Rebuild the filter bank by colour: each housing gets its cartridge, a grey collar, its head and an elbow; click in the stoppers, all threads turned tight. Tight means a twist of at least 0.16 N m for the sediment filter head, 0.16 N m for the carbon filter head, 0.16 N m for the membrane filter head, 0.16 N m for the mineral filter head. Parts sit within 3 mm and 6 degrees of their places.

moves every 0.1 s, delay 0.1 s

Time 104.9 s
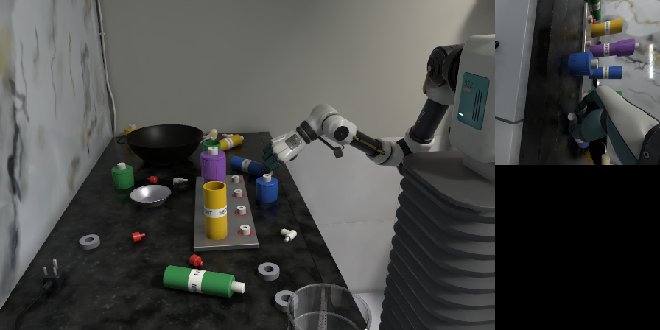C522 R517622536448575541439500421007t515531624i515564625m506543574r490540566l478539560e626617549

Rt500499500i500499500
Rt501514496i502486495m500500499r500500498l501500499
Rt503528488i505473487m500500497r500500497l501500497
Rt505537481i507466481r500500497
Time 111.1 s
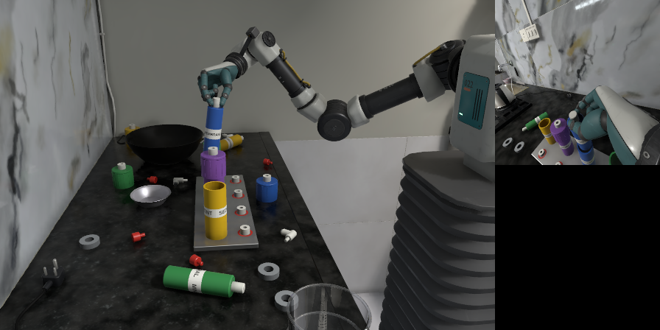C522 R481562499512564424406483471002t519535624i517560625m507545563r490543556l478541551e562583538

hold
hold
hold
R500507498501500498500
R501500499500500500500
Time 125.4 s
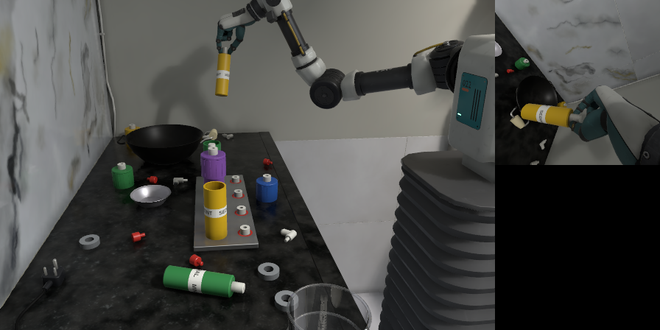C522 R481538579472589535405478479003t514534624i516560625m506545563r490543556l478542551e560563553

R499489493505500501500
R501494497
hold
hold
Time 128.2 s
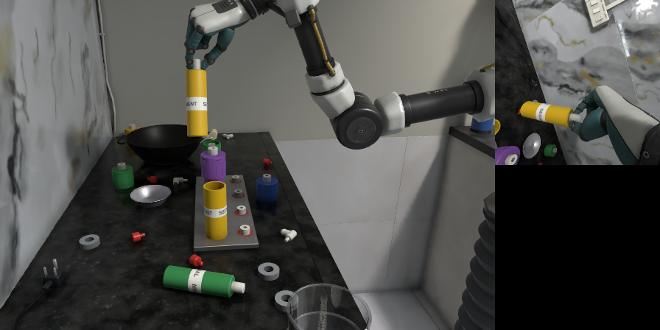C522 R477532452456585528422479441003t515534624i516560625m506545563r490543556l478542551e558561458

hold
hold
hold
hold
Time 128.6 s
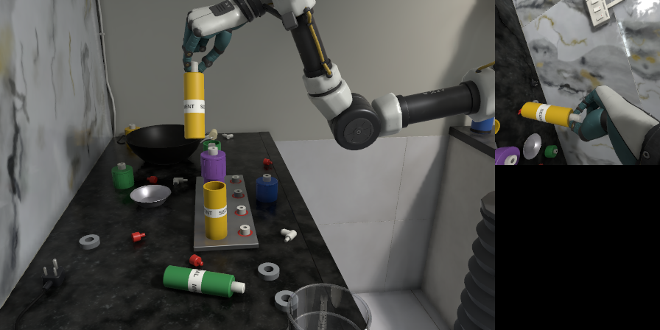C522 R476534455456586527422479441003t515534624i516560625m506545563r490543556l478542551e558561457

hold
hold
hold
hold
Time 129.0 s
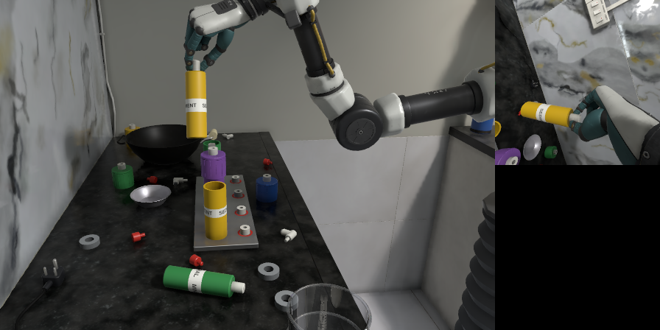C522 R477533453456585527422478441003t515534624i516560625m506545563r490543556l478542551e558561457

hold
R508505498503501503500
R515514497507502506500
R523527496511503509500
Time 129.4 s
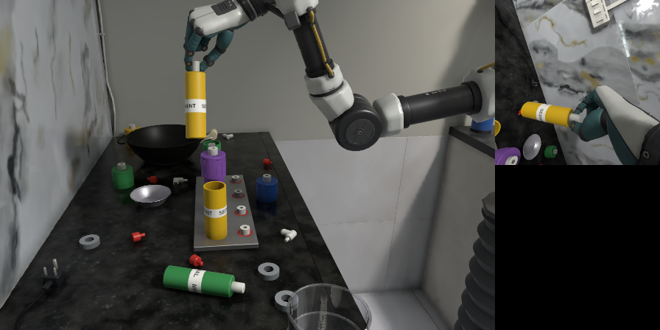C522 R477534453455585528422478441003t515534624i516560625m506545563r490543556l478542551e558563457

R528534496514504511500
R528540495515504511500
R523540496513504510500
R514532498
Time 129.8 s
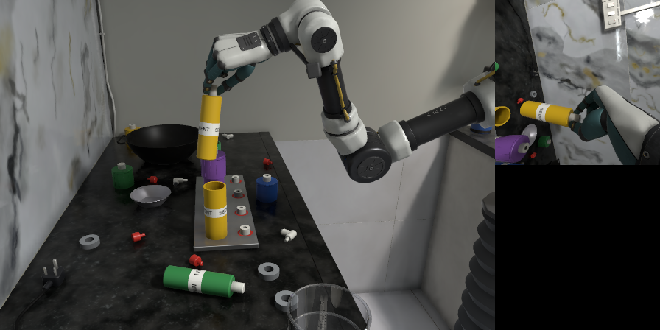C522 R486547453445571544423477441003t515534624i516560625m506545563r490543556l478542551e567584460

R507523499503501502500
R502510500
hold
hold
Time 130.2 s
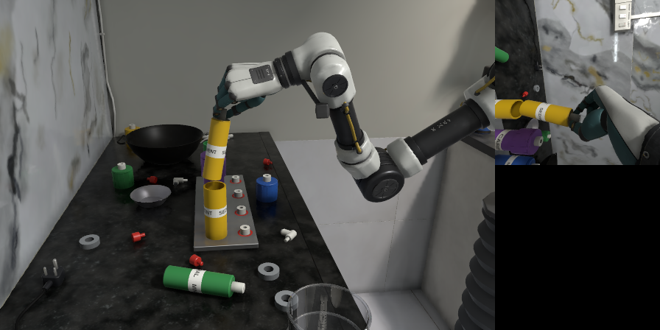C522 R489557453443565550422477441003t515534624i516560625m506545563r490543556l478542551e574594462

hold
R502501499498500500500
R502504499497500501500
R502506499
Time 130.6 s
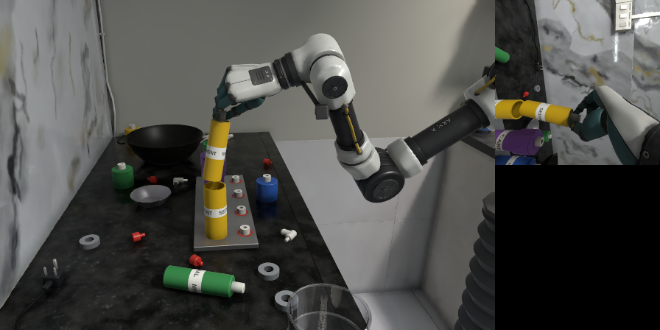C522 R489557452443566549422477441003t515534624i516560625m506545563r490543556l478542551e574594463

R502506500
R504504501
R507501503
R508499503
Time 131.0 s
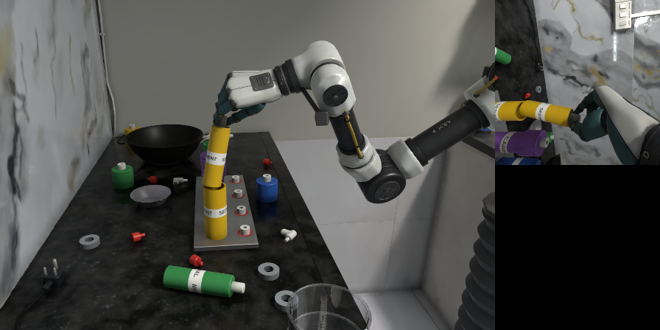C522 R490561453443566548423475442003t515534624i516560625m506545563r490543556l478542551e576596465

R507499503
R504500501501500498500
R499501498502500497500
R494501495504500495500
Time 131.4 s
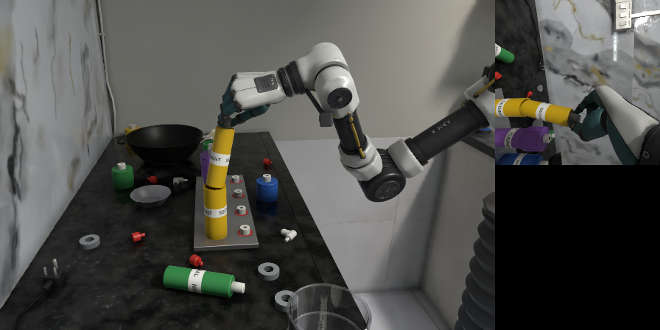C522 R492561454443566548422476442003t516534624i516560625m506545563r490543556l478542551e577597468

R491503492506500493500
R490502490506500492500
R490503489506500492500
R490504491505500493500
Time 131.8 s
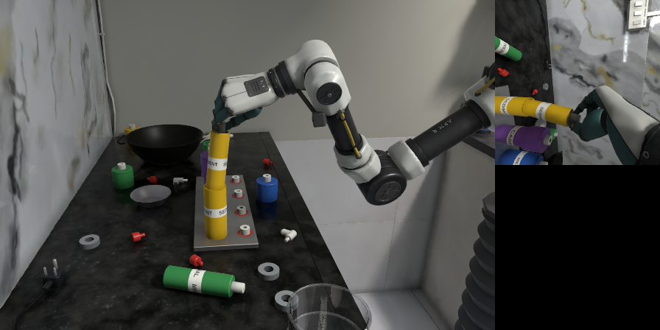C522 R488563452449568553421487440003t516534624i516559625m506545563r490543556l478542551e574594459

R491506492505500494500
R494507494503500495500
hold
hold
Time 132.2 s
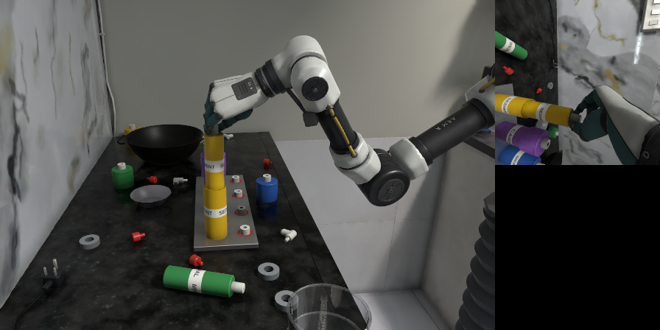C522 R485563449454568558420497440003t514534624i516560625m506545563r490543556l478542551e572590451

hold
R500518500
R500531500
R501542500t506535482
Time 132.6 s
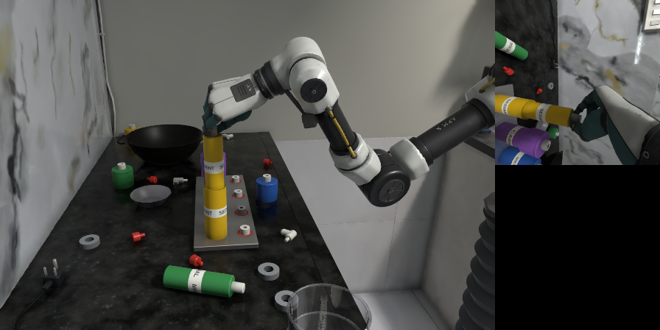C522 R485565448454568558420496440003t514534624i516560625m506545563r490543556l478542551e572591451

R501543501
R500542501
R500540501
R501538501
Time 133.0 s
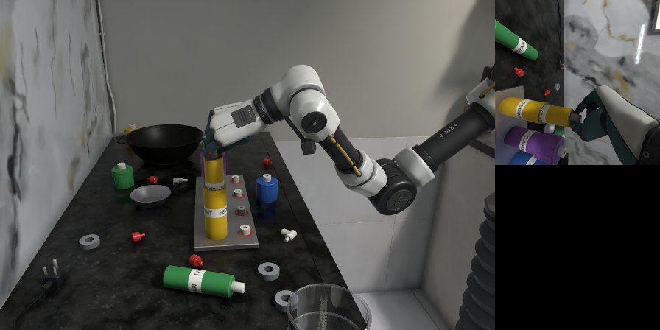C522 R485577448453567557420496440002t513535623i516560625m506545563r490543556l478542551e577598454

R501536501
R501534500
R501533500
R501532500
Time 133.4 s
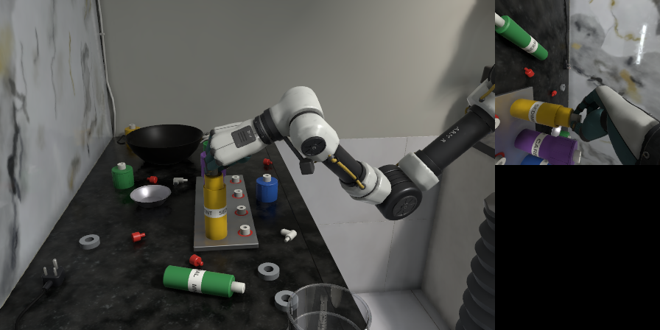C522 R485587448453567557420496440002t513535623i516560625m506545563r490543556l478542551e582602457

R501530500
R501524500
hold
R501515500
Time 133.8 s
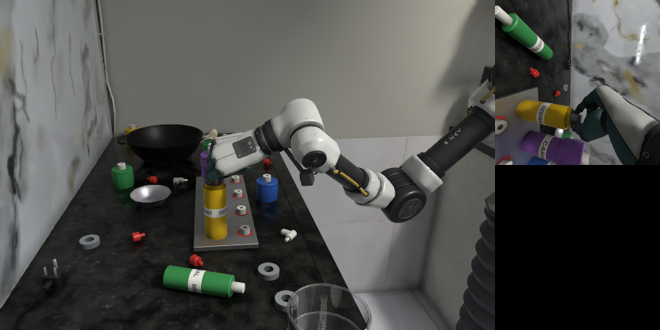C522 R485591449452566557420494440002t512535623i515560625m506545563r490543556l478542551e585605458

R501509500
R501504500
R501500500
R501499500
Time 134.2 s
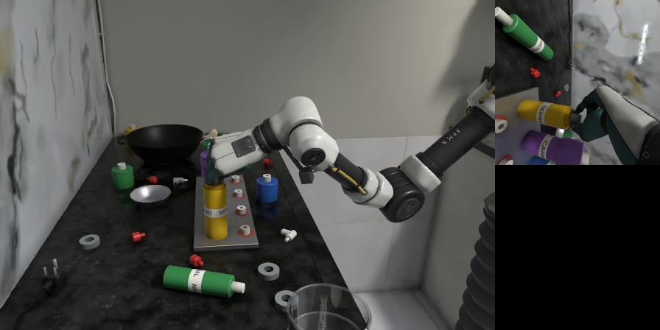C522 R485591449454568557420496440002t513535623i516560625m506545563r490543556l478542551e584604458

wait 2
R502499500t502519493i503480492
Rt499500500i500499500
R502498500t500498500i500502500
R502496499t500496500i499504500
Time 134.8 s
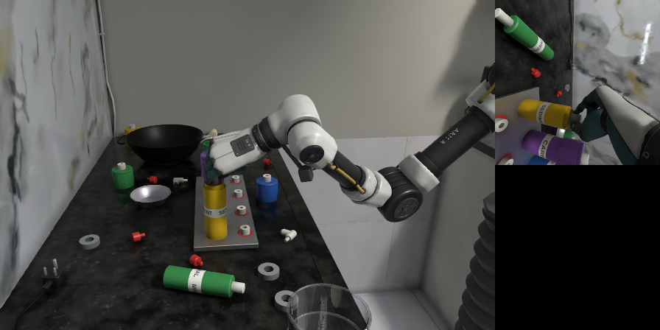C522 R485591449455568557420498440004t513533624i515561626m506545563r490543556l478542551e583604458

R503491497t501492500i500508499m500500502r500499502l500499501
R506486494499500500500t501492500m500497504r500496503l500498504
R512483488496502499500t501495501i500504500m500499507r500499505l500499503
R518486482491505497500t501499500m500500506r500499503l501499506
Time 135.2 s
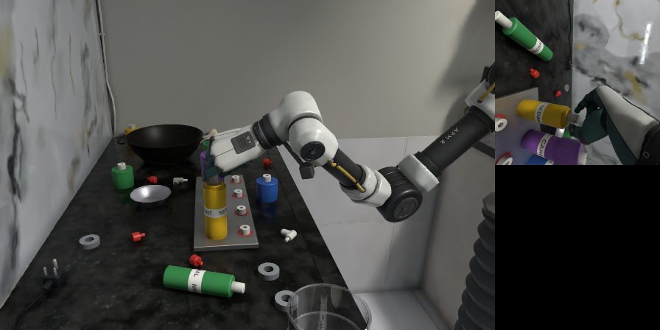C522 R485588448455569557420498440015t514526624i515568625m506544565r490541558l478540553e583603456

R525501476483511493500m500501506r500501505
R530520473477515490500t501494500i500505500m500500502l501499504
R532532471473518488500t500485501i500514500m500500502
R533535472472518488500m500500502r500500502
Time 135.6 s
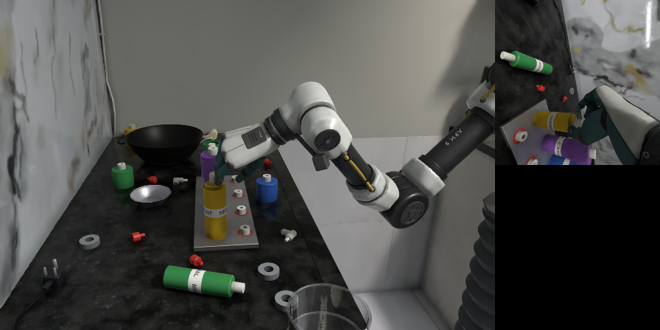C522 R495590439468583546413494452018t515524624i515571626m506543572r490541563l479539559e584603449

R533534472471518488500t500491500
R532534474472517488500m500500502r500499501
R527532478477515490500r500499501
R521529483483511492500
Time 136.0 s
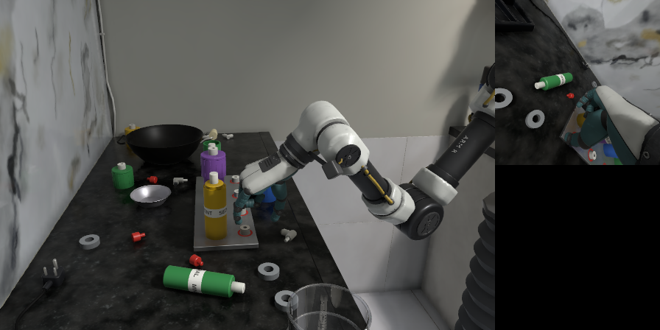C522 R508605427492598516403496477038t515510625i515583626m506543574r490541565l479539559e592609447

R512523490490506496500
R506517496
R502509499
hold
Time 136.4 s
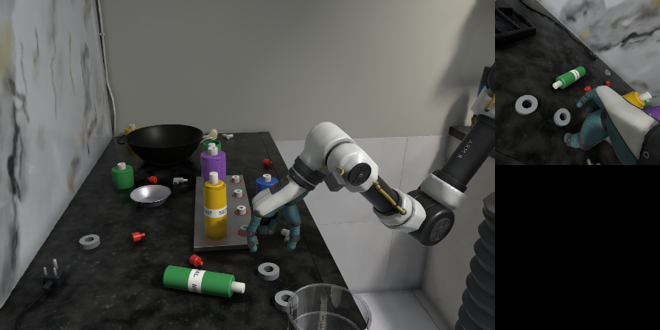C522 R514615422500600500401500488039t515509624i515584626m506543574r490540566l479539559e598613449

R501499499
hold
hold
hold
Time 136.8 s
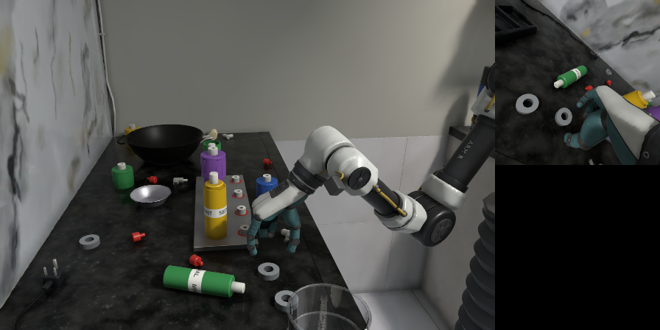C522 R514616422500600500401500487039t515509624i515584626m506543574r490540566l479539559e599614449

R500503497t500503500i500498500
R498509495t500507500i500493500m500500498r500500499l500500499
R498516493t500502500i500498500m500501500r499500500l500501500
R498518493t500507499i500493499m500500498r500500499l500501499
R499517495t500503500i500495500m500500501r500500501l500500501
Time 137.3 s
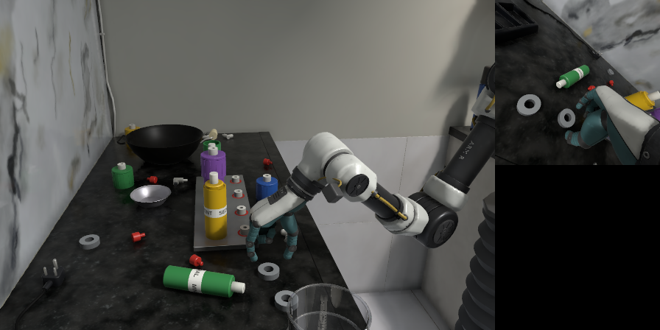C522 R513620420500600500401500487032t515514625i515579626m506543573r490540565l479539559e600614448

R500513497t500504500i500495500
Rt500503500i500496500
R501501499t500504500i500495500
Rt500504500
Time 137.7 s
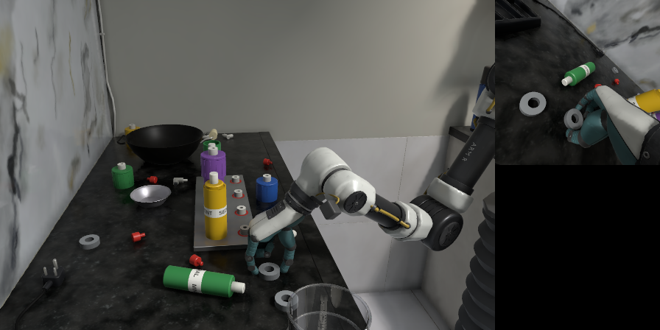C522 R513626419500600500401500487025t515518624i515574625m506543574r490540566l478539560e602615447

Rt500503500i500497500
Rt500508499i501492499m500500498r500500498l501500498
Rt501513497i502487497m500500497r500500497l501500497
Ri502486497m500500497r500500497
R502495500t501514497i502484496m500500497r500500497l501500497
R502486500500501499500m500500497r500500497
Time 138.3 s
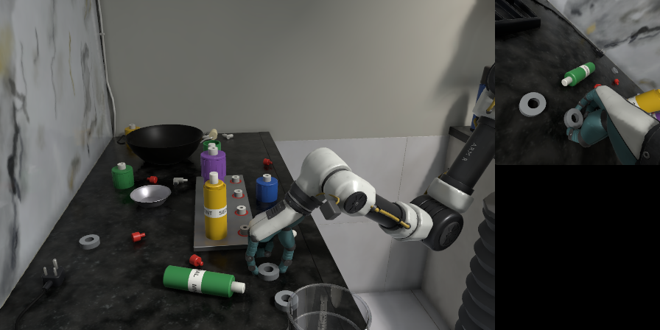C522 R512626419500600500401500487022t515521624i515572625m506543571r490540564l479539557e602615447

R500474503500502500500t501512498i502487497m500500497r500500497l501500498
R498461507500504501500t501508499i501492499m500500497r500500497l500500498
R495454515501507501500t500506499i500493499m500500497l500500498
R491448523502512502500i500493499r500501498l500501498
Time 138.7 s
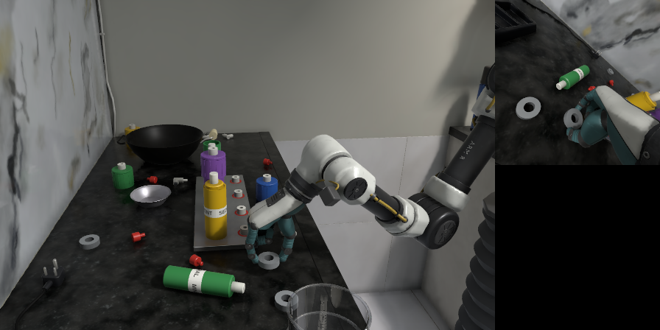C522 R512617420500600500401500490022t515520624i516572625m506543568r490540560l479539555e598613446

R487448532503517502500m500501498
R485449538503520503500r499502499
R484453541503522504500
R483455544503524504500
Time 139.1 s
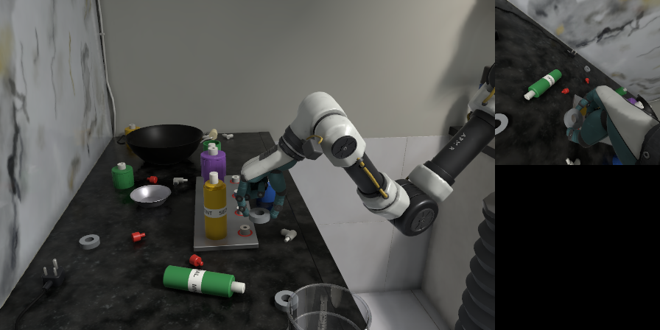C522 R507598432497600503401497511023t515520624i515572625m506544565r490541558l479540553e586605448

R482459546503525504500
R481462548503525504500
R481466550503526505500t501507499l500501500
R480470552504528505500
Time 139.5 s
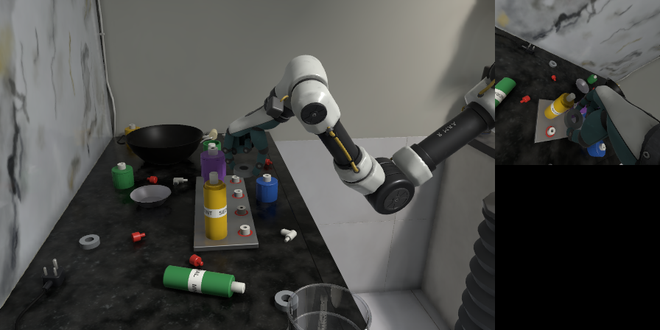C522 R499582450494599508410491543023t515520624i515572625m506544565r490542558l479540553e575595453

R479476554504529505500t501509499i502491499
R478482554504529505500t501510499i502490498m500500499r500501499l500500499
R478489556504529505500t501512499i502488498r500501498
R477497556504530505500t501513498i501487497m500501499
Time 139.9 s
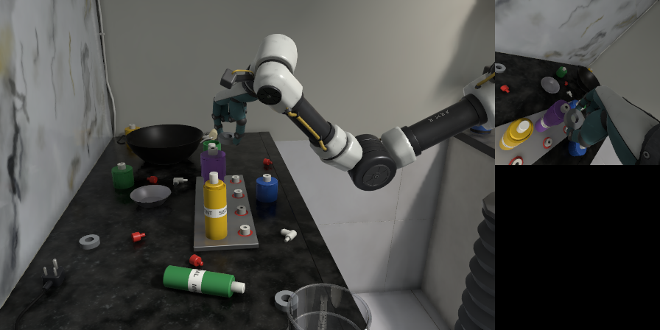C522 R489573472492599515434483573023t515520624i516572626m506544564r490542558l478541552e567583459

R480508550504527505500t501515497i501486497m500501499l500501499
R485518539503521504500i501485497
R491522525502513503500t501515497
R496520512501507501500
